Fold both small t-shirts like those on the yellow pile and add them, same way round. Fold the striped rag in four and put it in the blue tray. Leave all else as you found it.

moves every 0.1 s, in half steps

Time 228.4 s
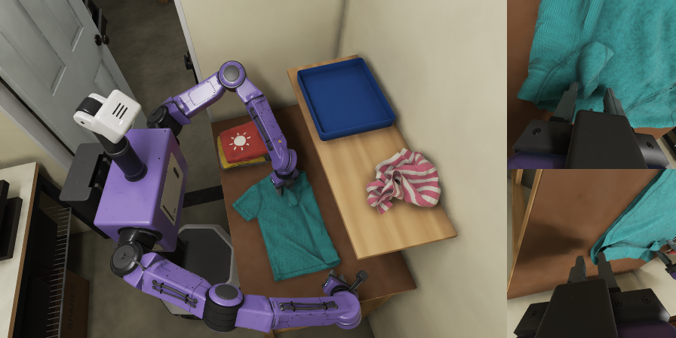C558 R545791326505579561417469546023e463718290 L506796412500600499412500452046e466703475

L472446499501510502500
L469446501500510500500e479476520
L469448501500510500500e479478520
L476456502500508500500e483482516
L482466500501506502500e489484508
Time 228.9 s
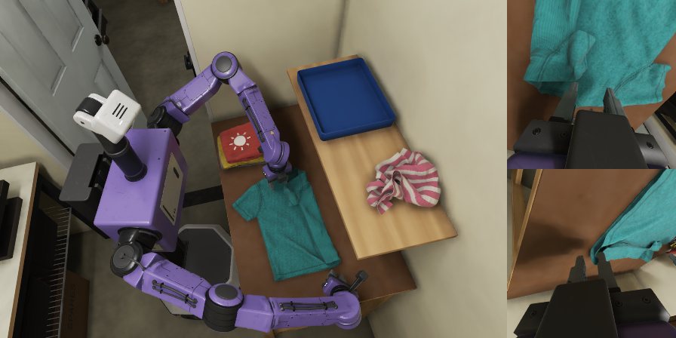C558 R545791326505579561417469546023e463718290 L500784412500600500409500458046e461697479

L489482501501504502500
hold
hold
hold
R496498500496498500500 L511502503501500497496
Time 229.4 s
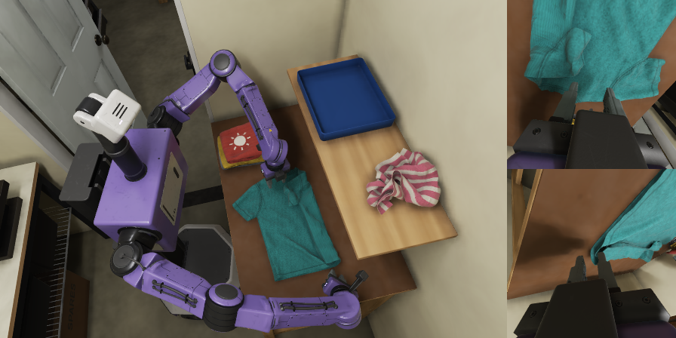C558 R545791326505579561417469546023e463718290 L499782412499600500408500460046e460696480

R490494498492498502500 L523502508503500494487
R486490499488496502500 L539504513505502488500
R482488500485496501500 L549506519506502486490
R479486500484494500500 L555506523505504484500
R479484500482494500506 L558506524505504484490e504512500
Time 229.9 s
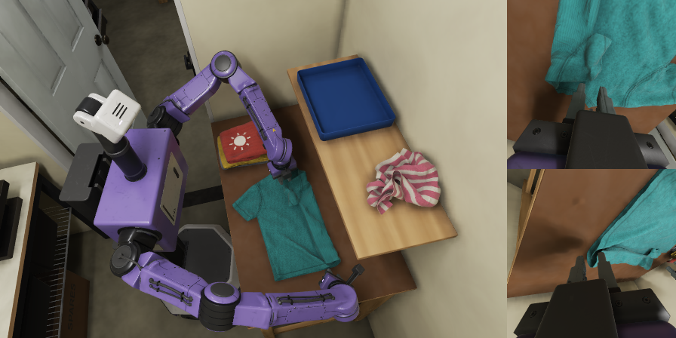C558 R541789325503585553415474546027e462712290 L508783415509600504408509462012e461697479

R478484498483494502500 L560506523507504483500e504510500
R479484500482492500500 L558508524507502483496e506512499
R473486501481488499500 L555512523507502483500
R467486502478484496505 L552518520505502484500
R459484504477480494500 L548522518505500484500
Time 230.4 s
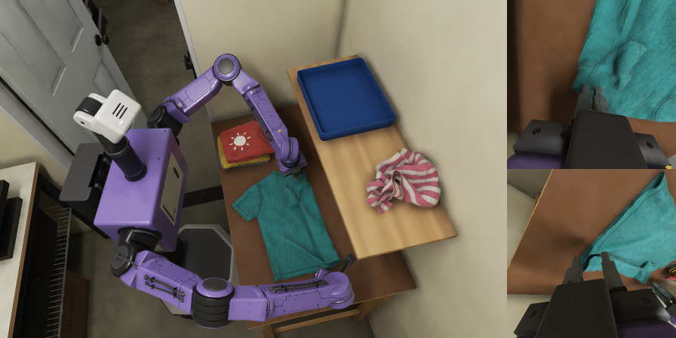C558 R535786325500592540411482543034e460703291 L521786420521597508409522464007e463699478

R455482506476476493500 L544526515505500484500
R455484506476474493500 L535530511504500486500
R455486506476474493506 L527532508503500489503
R457490505476474493500 L515536503502500495503e511522494
R456492507477472494500 L504540500501500497496
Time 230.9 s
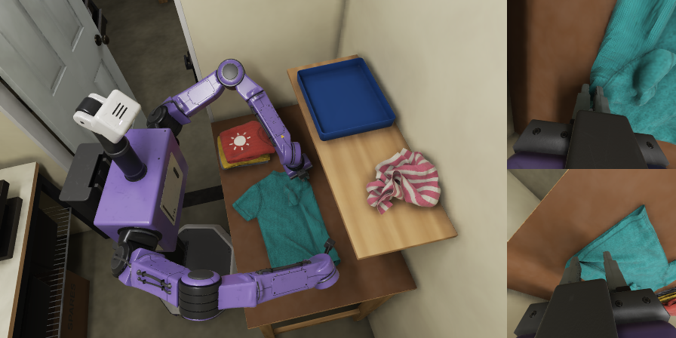C558 R526783326500597523404493528040e455690293 L527792422529595511411530465010e465702476

R456494507478472496500e485466515 L495538496
R456496507478470496505 L486534494499500498497
R455498506478470498500 L472524486
R454500504478470498500 L459514479500500500506
R455500506481474499500 L451506476
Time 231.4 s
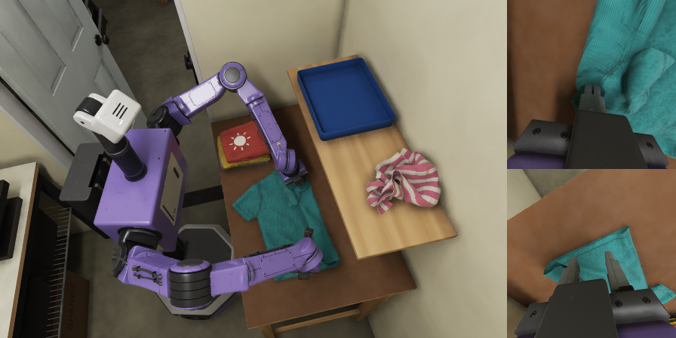C558 R517782328500600506400499506045e451682297 L523799420529595510412531465001e467705474

R460500506486476499500 L448504475e498490496
R466500504491482500500 L448502475e500494496
R471502504496486502500 L448502475
R475502504498488501500 L447500476
R474502502500488500500 L446500475
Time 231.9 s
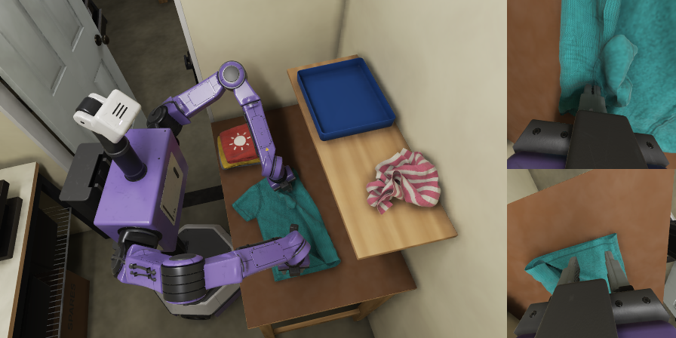C558 R508782329500600499400500491045e448678298 L511800414529595511412531465002e466702473

R474502502500488500500e488496486 L446500475
R473502505501490502500 L447498474499500503506
R473504505501490502500 L447490476498502508500
R476504506500490500500 L449478477497504515509e493490508
R478506505500490500500 L449470482494508519500e490490515
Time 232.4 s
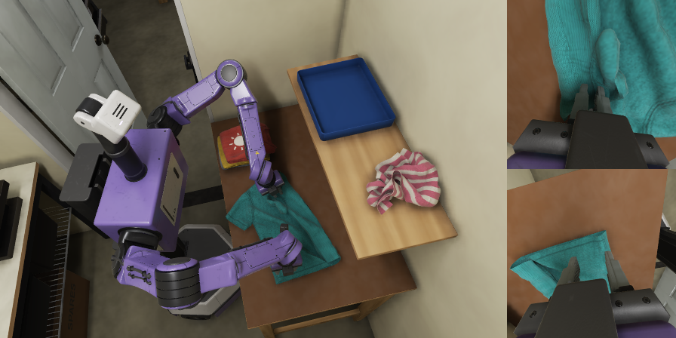C558 R503783330500600499401500483045e446677296 L500798409526596509410527466015e466699471

R480506506 L450466483493508522510e488492520
R486504503500496500500 L453462484493508522500
R489504501 L456460485493508522510
R494502501 L457458487493508522500
R496502500 L455460488493506522505
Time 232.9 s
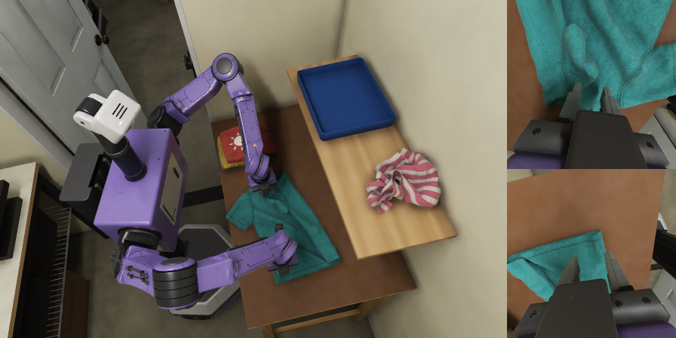C558 R500784331500600499402500480045e445676296 L488789405508600502405509471040e463696475

R496502500 L463466490494506519500
R496502500 L471474493497504515500
L484486495
hold
hold
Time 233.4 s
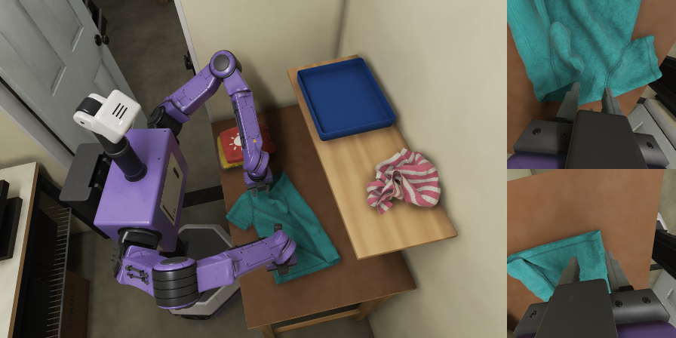C558 R499784331500600499402500480045e445676296 L483784404500600500404500473040e461695477

hold
R500502500500498500500 L490502494
R502506499500496500500 L476506485498498501500e505502493
R502512499500494500500 L458512472498496501500e510500481
R503516496502492499500 L447516465500494500505e514496470
R503518496503490501500 L440518460500492500500e514492458
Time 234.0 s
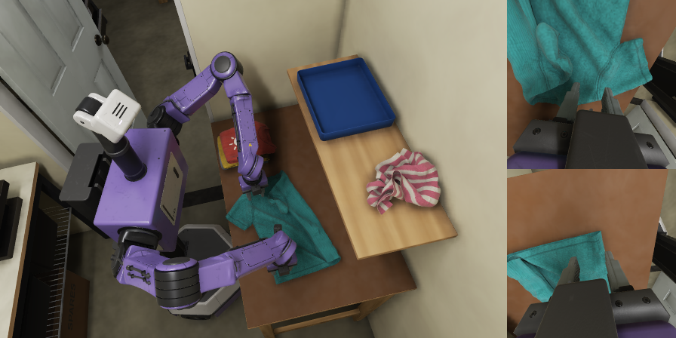C558 R500786330500600499403500477045e446677296 L477786400500600500404500471044e463694474

R503520496503488501500 L437518459500492500500e514490454
R503524496500488500500 L439522458498494501500e515494451
R503530496500490500500 L441528461498494501500e517498450
R504538495500490500500 L445538466e518506449
R504544495500490500500 L452544469500496500500e519512447
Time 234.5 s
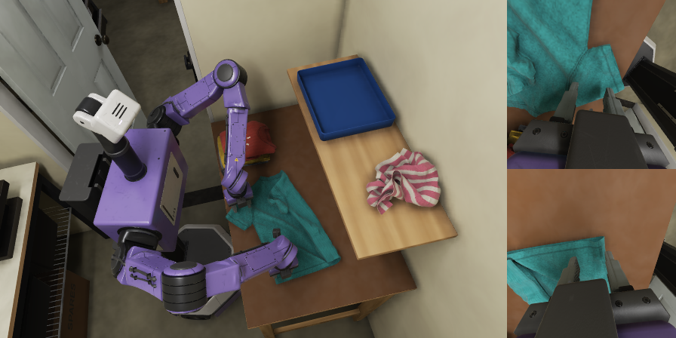C558 R500792330499600500405500468045e449681295 L464792391500600500406500466045e466693463

R503546496 L466546479
R501540497 L483540489
R500526500 L494524497
hold
L500502500
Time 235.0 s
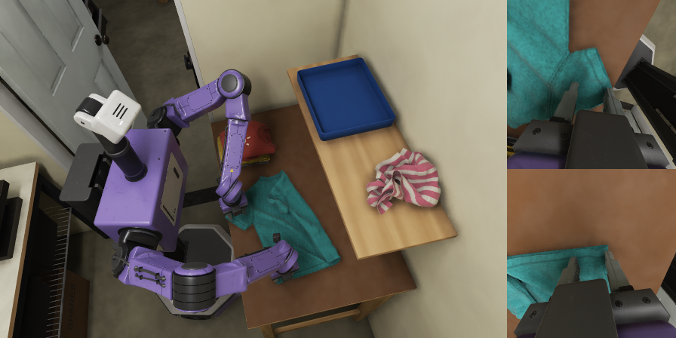C558 R501800329499600500406500466045e453685296 L460799388500600500406500465045e469696456

hold
hold
R502504499500498500500 L501506502
R502510499 L501512502500498500500
hold
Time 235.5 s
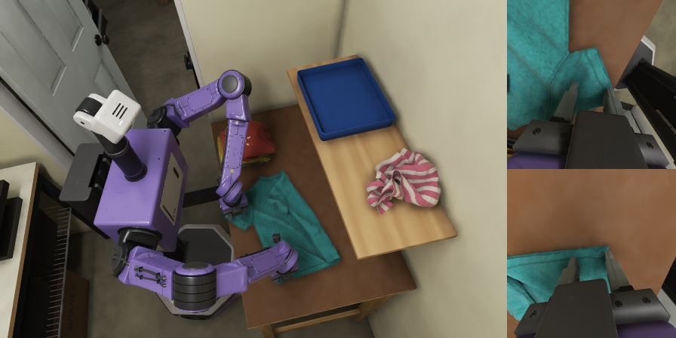C558 R501801329500600500406500465045e453685296 L460801388500600500406500465045e469696456

hold
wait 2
R500500500 L500500500
R500504500 L500504500
R500506500 L500506500
R500506500 L500508500
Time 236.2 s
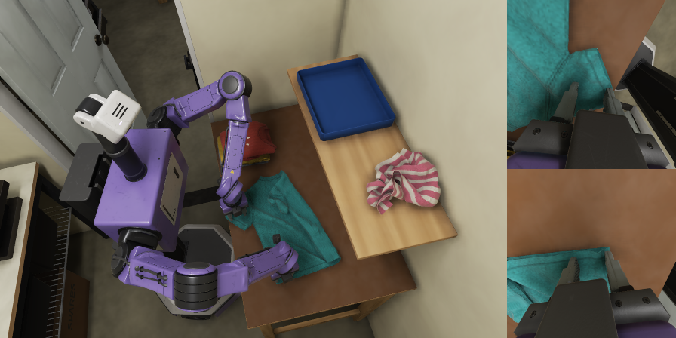C558 R501802329500600500406500465045e453686296 L460802388500600500407500464045e470697455

R500506500 L500506500
R500506500 L500506500
R500506500 L500506500
R500506500 L500508500
R500508500
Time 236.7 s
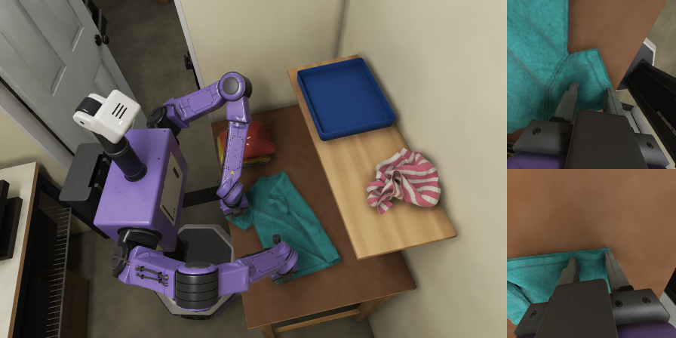C558 R501803329500600500406500465045e454686296 L460803388500600500407500464045e470697455

L500506500
R500506500500500500496 L500504500500500500496
hold
L500506500
hold
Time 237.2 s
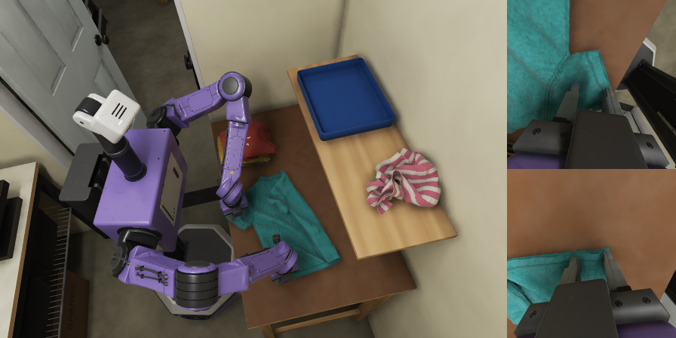C558 R501803329500600500406500465041e454686297 L460803388500600500407500464041e470697455

R500508500500500500495 L500506500501500502495
hold
R500506500
R500506500501500502500
R500506500501500502495 L500504500500500500496
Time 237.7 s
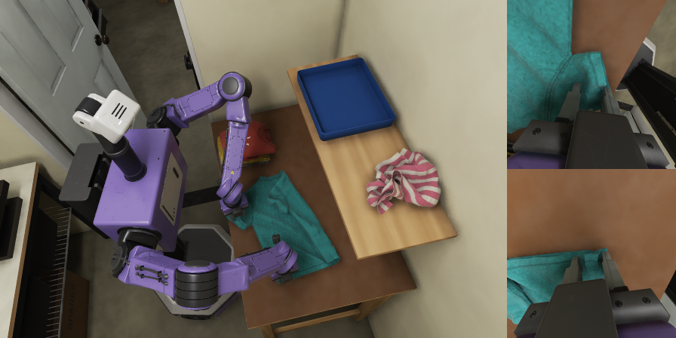C558 R501803329501600500407500465032e454686297 L460803388500600500407500464032e470697454

hold
L501506502
hold
R499508498500500500496 L501506502500500500495
hold
hold
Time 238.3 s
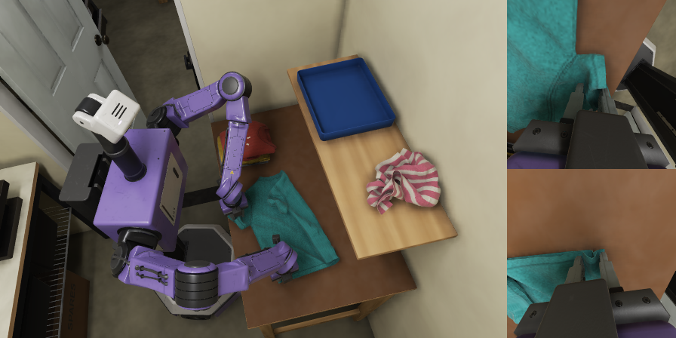C558 R501803329501600500407501464028e454686297 L460803388500600500406500465028e470697455

R500506500
R500506500501500502495 L500506500501500502495
hold
R499508498
hold
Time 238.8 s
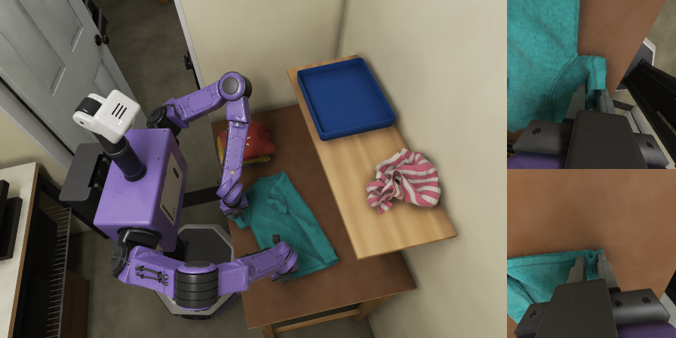C558 R501803329501600500407501464023e454686297 L460803388500600500406500465023e470697455

R499506498500500500495 L500506500500500500495
hold
hold
R500508500
R500508500501500502495 L500506500500500500495
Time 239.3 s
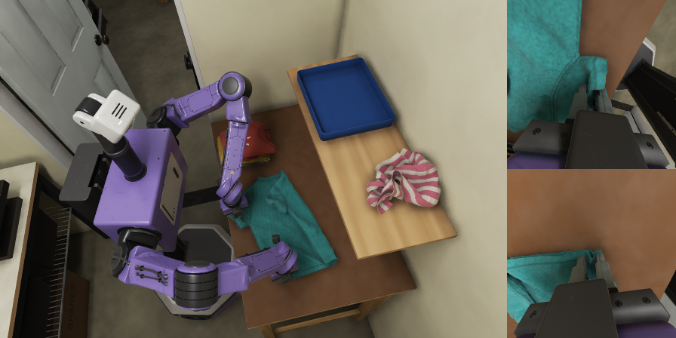C558 R501803329501600500407501464019e454686297 L460803388500600500406500465018e470697455

hold
R499506498
hold
R499506498500500500493 L501506502501500502493
R500508500500500500493 L501506502501500502493
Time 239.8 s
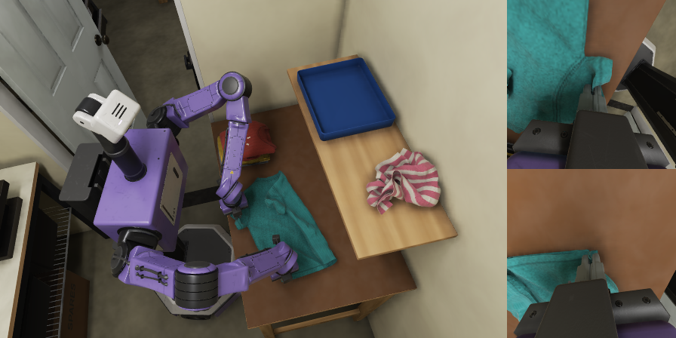C558 R501803329501600500407501464005e454686296 L459803388500600500406500465004e470697455

hold
R500506500
hold
hold
hold
hold
R500508500
hold
hold
R499506498
hold
hold
hold
R500508500
hold
R500506500
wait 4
R500508500
hold
hold
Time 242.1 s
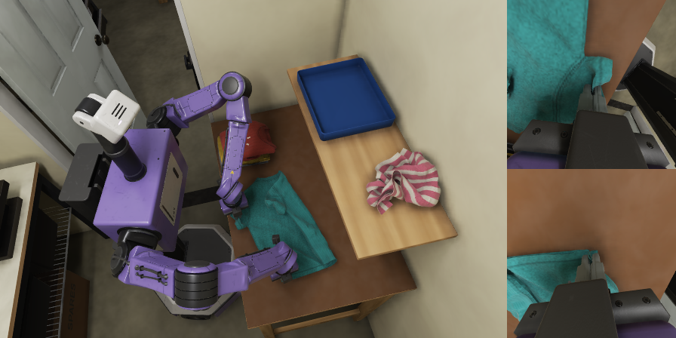C558 R501803329501600500407501464005e454686297 L460803388500600500406500465004e470697455

R500506500
hold
L501508502
hold
L501506502
R500508500
hold
hold
R500506500
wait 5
R500508500
hold
hold
R500506500
hold
L501508502
hold
L501506502
R500508500
hold
hold
R500506500
hold
hold
hold
R499502498499502503500 L503500501
R499498498 L503492501
R500494500500500504500 L505480502
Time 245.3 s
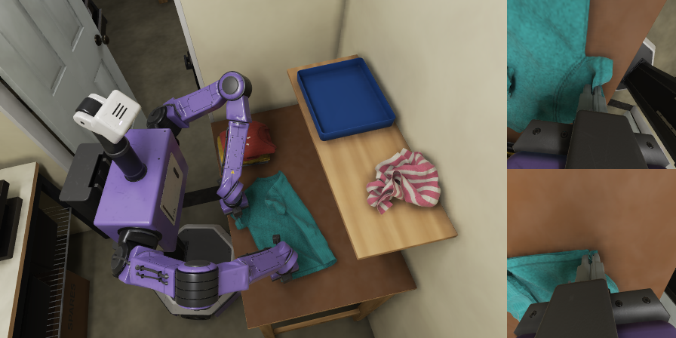C558 R501802329500600500406500465005e454686297 L460802388500600500406499465004e470697455

R501488502498500505500 L506468503499500503500
R501486502498498505500 L510462506498498505500
R504486503497498506500 L515462508498498508500
R505488502496496509500 L521466509496496509500
R506490503497496511500 L524470510497496511500
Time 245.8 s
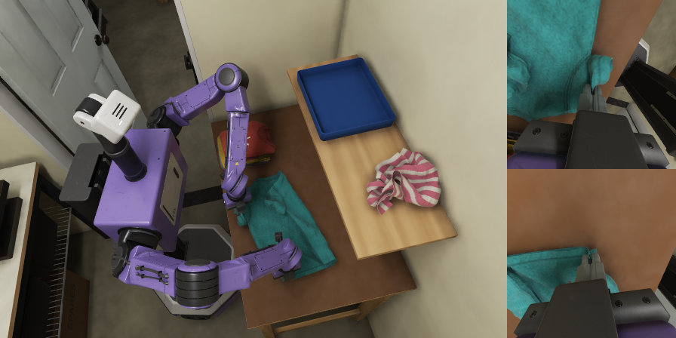C558 R502799329494600498407494463005e454686297 L463794390495600498407494463004e467694461

R505492502495498512500 L524474512495496512500
R506494503495498512500 L526476511495498512500e496518543
R506494503495498512500 L527478513493498513500e496520539
R506494503495496512500 L528480514494498514500e496520534
R506496503495498512500 L533484514494498514500e495516530
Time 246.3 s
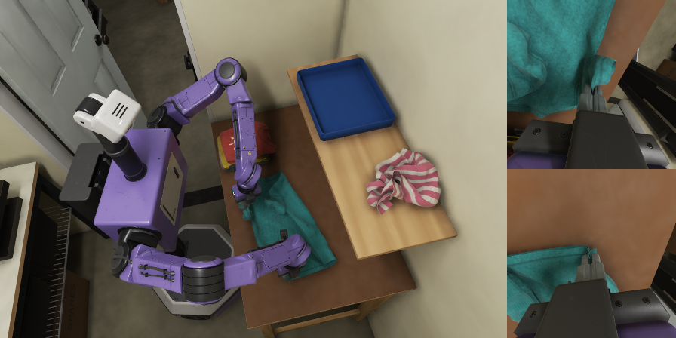C558 R503798330486599494409485462005e457688300 L468789392486599494409485462004e466697470

R508496502495498512500 L533488514496498514500e498520526
R509496504495498512500 L533492514494498514500
R509498504495498512500 L533494514494498514500
R509498504495498512500 L534494516494498514500
R508498502495498512500 L534494516496498514500
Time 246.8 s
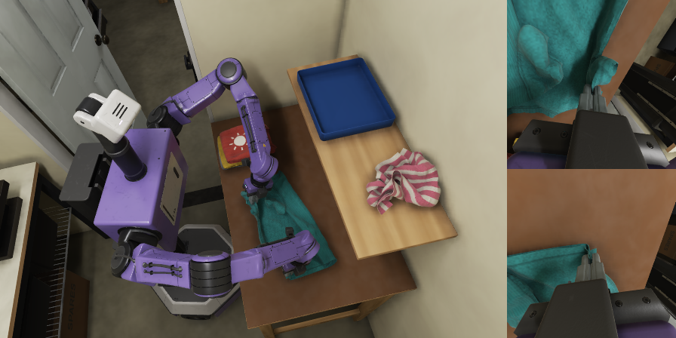C558 R505797331476597490411474461005e460691304 L477786396474596489412472461004e465702475

R508498502496498514500 L533498514494496514500
R508500502496498514500 L533504514494496514500
R509502504495498512500 L533510514494498514500
R509504504495496512500 L535510515494498514500
R507502505495498512500 L533510514494498514500
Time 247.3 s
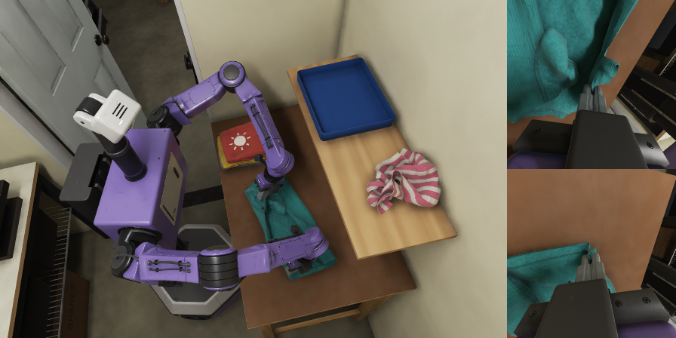C558 R507797331467593486415464461005e464696309 L484788399463592484417460461004e466706477

R506502503496498514500 L533510514495498516500
R509502504495498512500 L530514514495498516500
R508506502496498514500 L529518512495498516500
R509506504496498514500 L527522513494498514500
R506506503496498514500 L527522513494498514500
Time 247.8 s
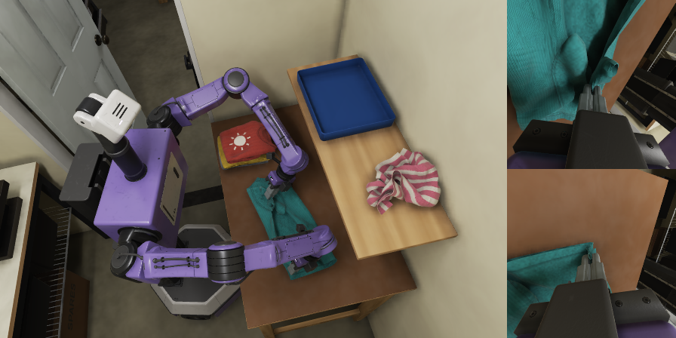C558 R509798332458589482420454461005e467703314 L491791402452585479423448462004e468712475

R506504503495496512500 L522518511495498512500
R504504503496498509500 L517512507497498511500e507524492
L509508504e504518495
hold
hold
